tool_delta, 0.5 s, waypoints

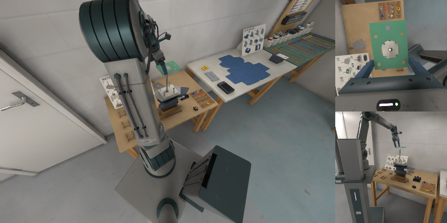R -38 399 602, 26 96 11, 47 -2 -88, 99. Base. Head -59 55. Camera 871, 0 82 58, 100 0 0

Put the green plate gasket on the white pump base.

R460496640500500500496 B500500500
